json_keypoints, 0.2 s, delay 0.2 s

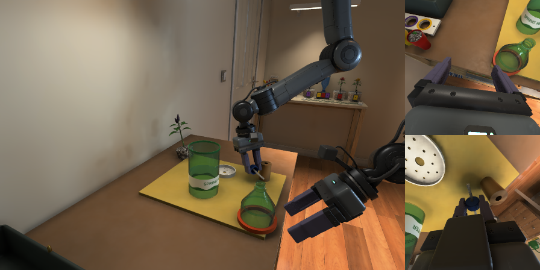R 192 -80 69, -26 7 -96, -83 -53 19, 31. L 92 244 125, 73 12 -67, -1 -98 -18, 94. Base. Camera 176 670 443, 25 -91 -33, -96 -27 2
{"right": {"points": [222.6, -87.8, 184.2, 212.9, -66.3, 63.8, 170.4, -93.6, 73.3]}, "left": {"points": [3.9, 230.4, 205.8, 91.2, 188.2, 115.0, 92.4, 300.3, 135.6]}, "base": [0.0, 0.0, 0.000]}

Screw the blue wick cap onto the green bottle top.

{"right": {"points": [190.9, -74.7, 248.4, 170.3, -49.5, 132.4, 159.0, -67.5, 132.5]}, "left": {"points": [4.0, 230.3, 205.9, 91.4, 188.1, 115.0, 92.5, 300.2, 135.6]}}
